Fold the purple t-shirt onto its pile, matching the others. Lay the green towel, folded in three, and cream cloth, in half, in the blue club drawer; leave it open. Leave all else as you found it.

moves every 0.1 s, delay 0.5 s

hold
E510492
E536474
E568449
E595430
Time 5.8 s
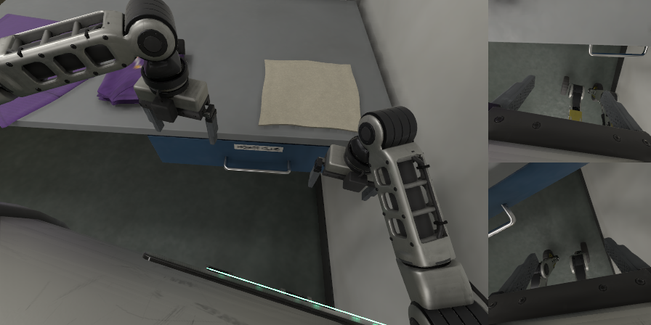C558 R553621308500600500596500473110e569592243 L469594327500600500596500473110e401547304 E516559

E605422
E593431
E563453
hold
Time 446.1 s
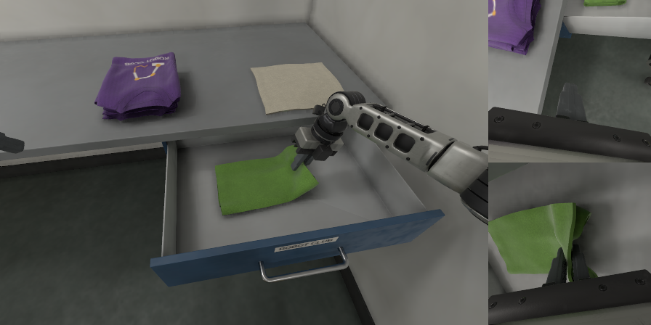C548 R536624355468595501593531521011e586561291 L399572324531585543518539410000e370525229 E500549

hold
hold
R500500500500500499500
R500500500500500499510
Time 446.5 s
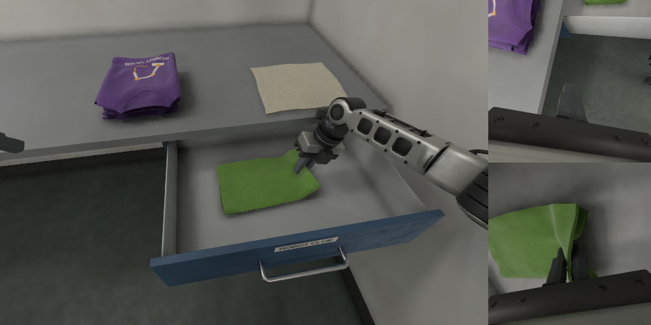C548 R538627356469595501593530521011e586562291 L399572324531585543518539410000e370525229 E500549

R501499501500500499504
R503498501501500499508
R504498501501501498500
R504498501500501498517
R504497501500500498500
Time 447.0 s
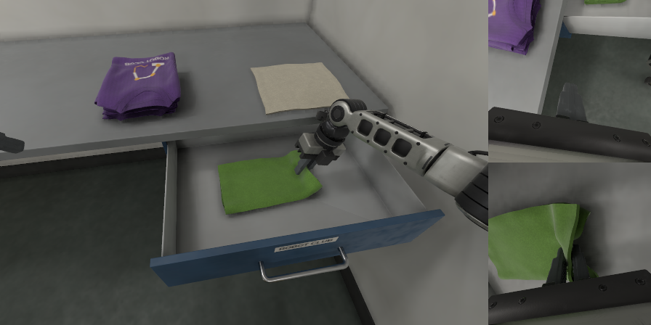C548 R539628356469595501593530521011e585562291 L399572324531585543518539410000e370525229 E500549

R504497500501500498508
R503495500501500498500
R502492500501500498508
R502491500501500497500
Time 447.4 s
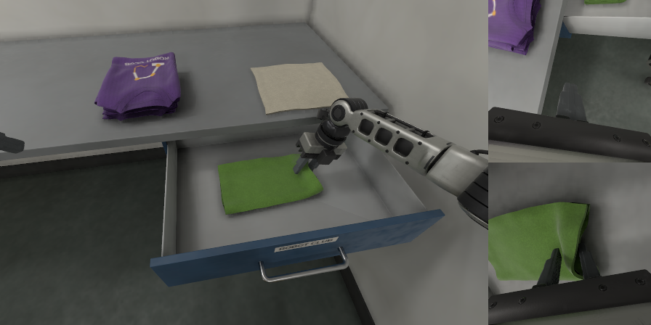C548 R540627357471596502594528521042e586561291 L399572324531585543518539410000e370525229 E500549

R503491500501500497508
R502491500502500497500
R500491499502501497509
R491490496503501496500
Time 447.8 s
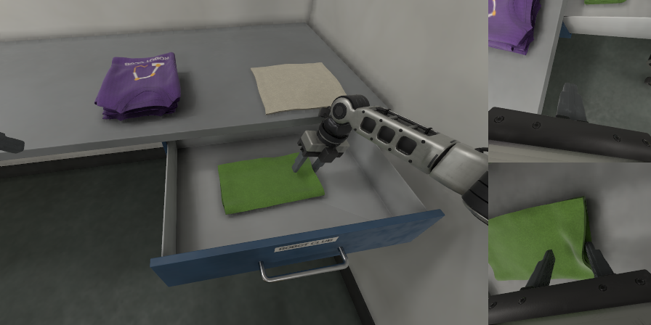C548 R542625357474597504595524521060e587560291 L399572324531585543518539410000e370525229 E500549

R482489494505501495508
R478488493506501494500
R478489492505501494509
R478489492505501495500
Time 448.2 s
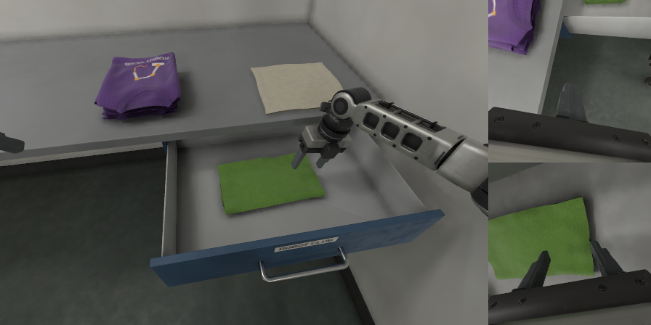C548 R542621357478597506596520521077e589559291 L399572324531585543518539410000e370525229 E500549

R477491492505500495503
R477497492504500496500
R476504493503501498504
R477508492502501498500e487503504
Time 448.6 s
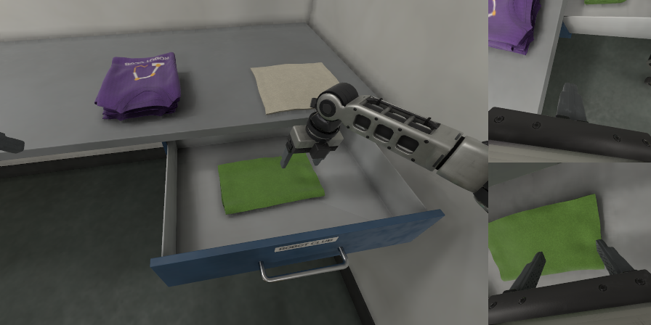C548 R535616354486598513597511521094e589558291 L399572324531585543518539410000e370525229 E500549

R476508492502500498504
R476508493503500499500
R478508493503500499500
R487504496
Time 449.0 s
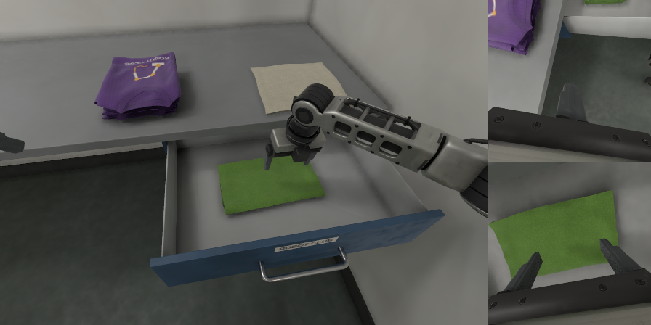C548 R524614350493598520598503520101e584559294 L399572324531585543518539410000e370525229 E500549

hold
R500500500
R500500500
R501502500
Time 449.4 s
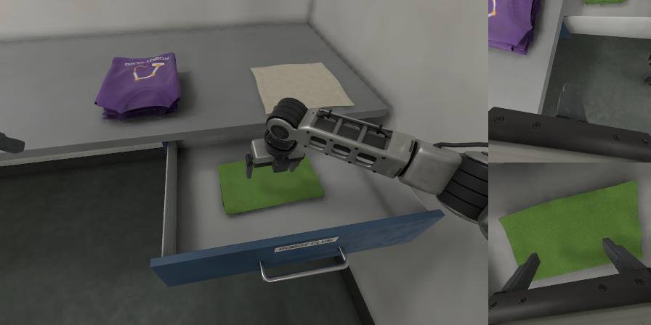C548 R515618347495597524598500519105e579560295 L399572324531585543518539410000e370525229 E500549

R504507501
R506512501
R507514501
R508514501
R507514501
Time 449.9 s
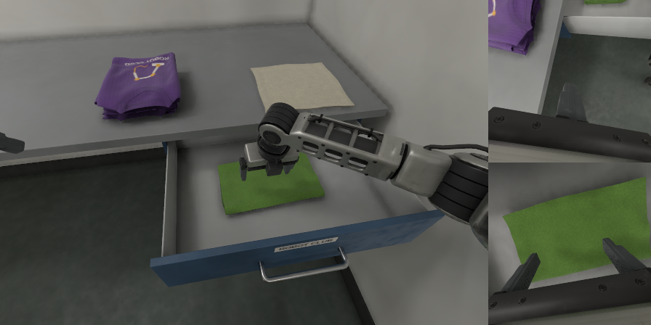C548 R513618347496597525598499520105e577561295 L399572324531585543518539410000e370525229 E500549

R506513501499500501500
hold
R501502500
hold
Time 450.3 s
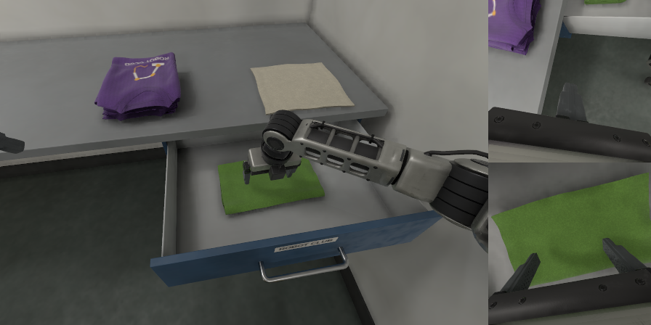C548 R515623347496597525598499520105e577563294 L399572324531585543518539410000e370525229 E500549

hold
hold
R500502500
R500503500
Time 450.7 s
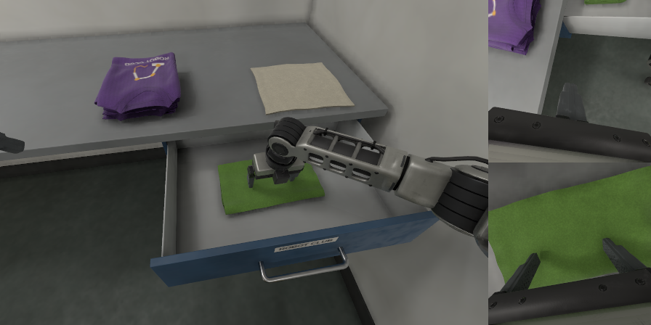C548 R517627348495597524598500520105e578564293 L399572324531585543518539410000e370525229 E500549

R500504500
R500504500501500499500
R500504500
R500504500
R501504500
R500504500
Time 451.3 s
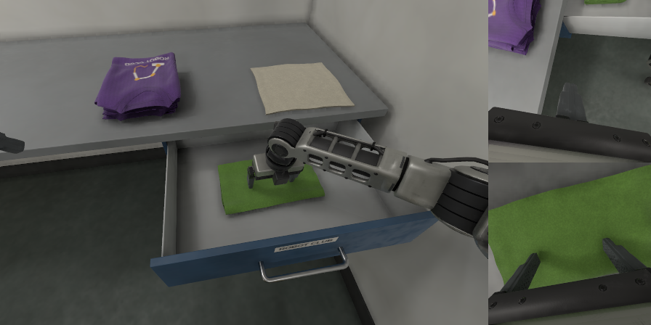C548 R517628348495597524598500520105e578565292 L399572324531585543518539410000e370525229 E500549

hold
hold
hold
hold
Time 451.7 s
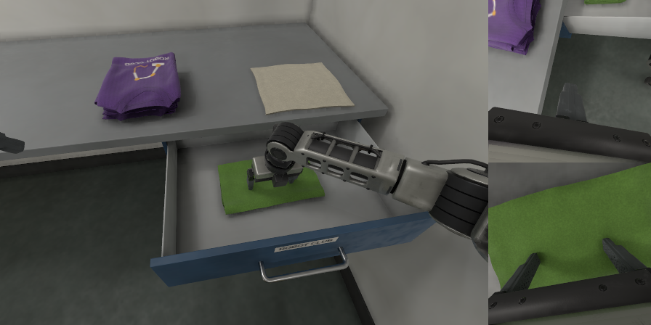C548 R517630348496597525598499520105e578566292 L399572324531585543518539410000e370525229 E500549

R500501500
R500502500
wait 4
R500502501
R500502505501500500500
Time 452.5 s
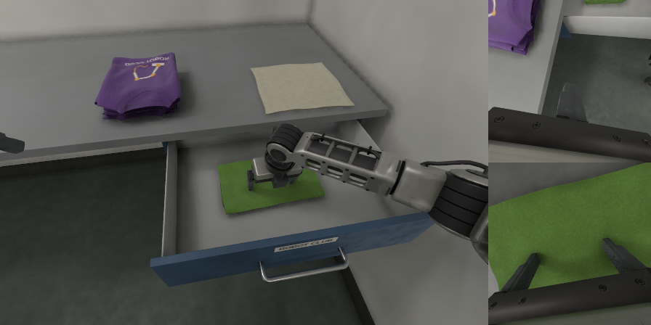C548 R517631348496597525598499520105e577566292 L399572324531585543518539410000e370525230 E500549

R499501508503500501500
R498500509504501501500
R499500509503501500500
R499500510503500500500
R498500510504500501500
R498500510504500501500
R498500509503500501500
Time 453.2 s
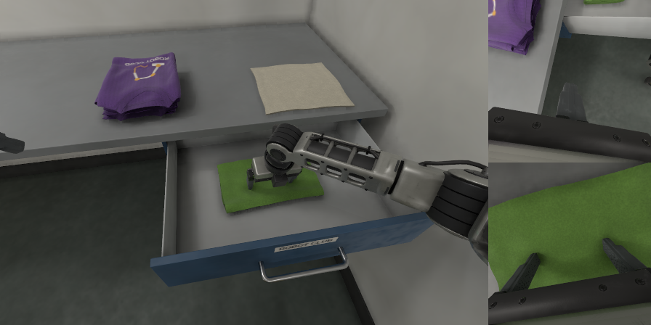C548 R517631349495596526598500520105e577566292 L399572324531585543518539410000e370525230 E500549

R498499509503500501500
R498499509503500501500
R499500510504500500500
R499500510504500500500
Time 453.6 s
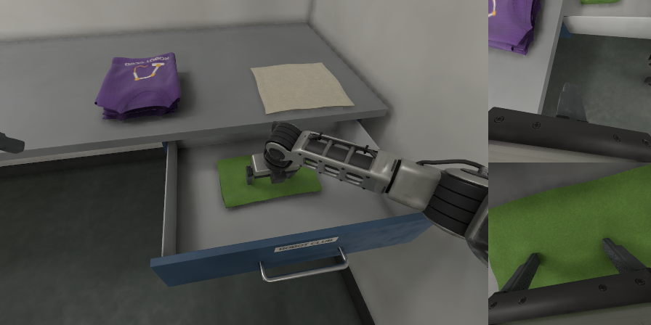C548 R516631353494595531598500519105e576566293 L399572324531585543518539410000e370525229 E500549

R498499509503500501500
R498499509503500501500
R498499509504500501500
R498499508504500501500
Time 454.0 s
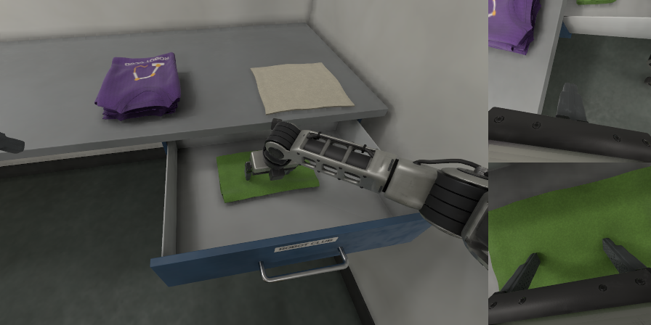C548 R516630357493593535598500519105e575566293 L399572324531585543518539410000e370525229 E500549

R498499508503500501500
R498499509503500500500
R499499509503500500500
R499499508503500501500
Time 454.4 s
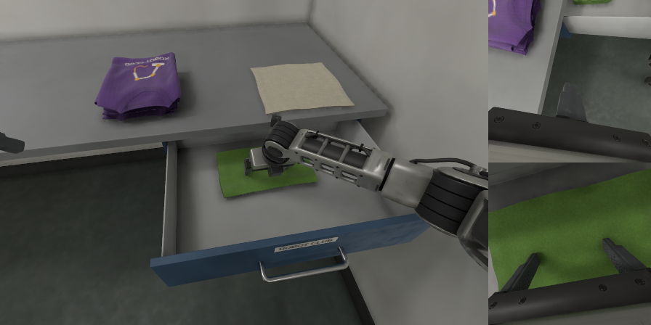C548 R515630361492591540598500519105e573566293 L399572324531585543518539410000e370525229 E500549

R499499505
hold
hold
R500499499
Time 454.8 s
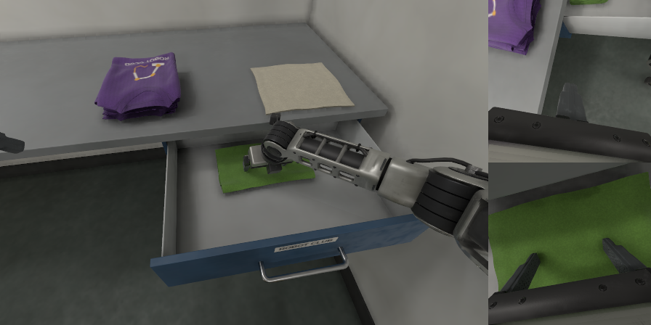C548 R514630365492589544598500519105e572566294 L399572324531585543518539410000e370525229 E500549

R501494497
R501489494
R502486492501499500500
R503486491
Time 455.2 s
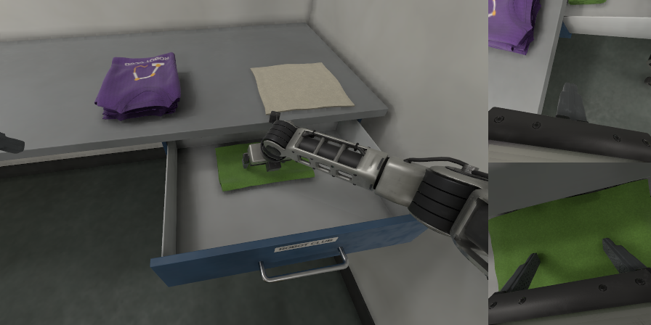C548 R514629367491588547598500519105e571566294 L399572324531585543518539410000e370525229 E500549

R507488488499500499500
R511489486498500499500
R514489484497500500500
R515489483497500500500
